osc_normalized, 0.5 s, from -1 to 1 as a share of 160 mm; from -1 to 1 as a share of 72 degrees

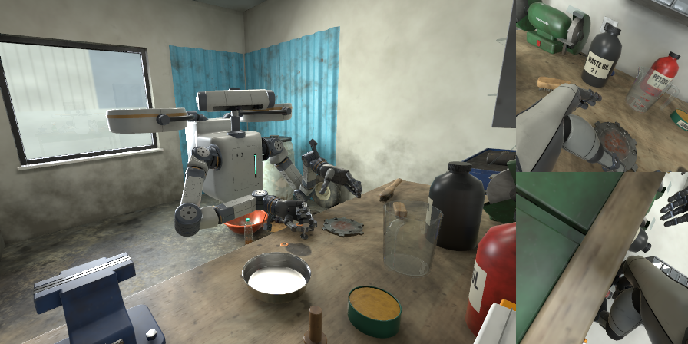R 496 -81 28, 86 -50 -13, 50 86 2, 0, tips 18 37 106, 19 52 108, 7 44 64, -11 42 57, -22 41 52. L 477 115 99, 54 -68 -50, -81 -58 -8, 96, tips 15 12 123, 21 -106 124, 4 -106 125, -13 -107 122, -28 -104 102. Camera 972 -635 393, -76 61 -24, 63 77 -4

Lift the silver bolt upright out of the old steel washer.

[0.004, -0.003, 0.009, 0.000, 0.000, 0.000, 1.00, 0.003, 0.000, 0.010, 0.000, 0.000, 0.000, 0.000, 0.000, 0.000, 0.000, 0.000, 0.000, 0.000, 0.000, 0.000, 0.000, 0.000, 0.000, 0.000, 0.000, 0.000, -1.00, 0.000, 0.000, 0.000, 0.000, 0.000, 0.000, 0.000, 0.000, 0.000, 0.000, 0.000, 0.000, 0.000, 0.000, 0.000]
